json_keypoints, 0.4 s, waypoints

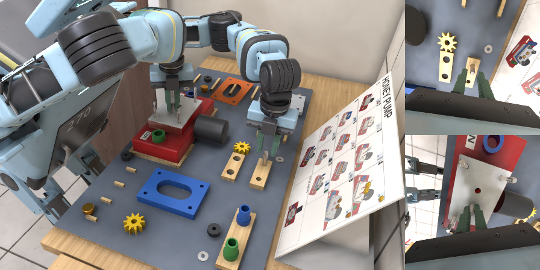R 312 104 110, 0 0 -100, 86 51 -1, 11. L 597 65 81, 0 0 -100, 100 2 0, 25. Base. Camera 685 -585 626, -30 73 -62, 92 39 1
{"right": {"points": [313.0, 104.8, 230.4, 299.1, 96.5, 110.5, 325.8, 112.3, 110.3]}, "left": {"points": [596.9, 65.1, 201.0, 619.5, 65.6, 81.1, 574.9, 64.8, 81.0]}, "base": [0.0, 0.0, 0.000]}

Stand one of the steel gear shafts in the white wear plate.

{"right": {"points": [313.0, 104.8, 230.5, 300.0, 97.0, 110.6, 325.0, 111.8, 110.5]}, "left": {"points": [596.7, 64.8, 180.6, 619.5, 65.3, 60.6, 574.9, 64.6, 60.5]}, "base": [-0.4, -0.4, 0.000]}
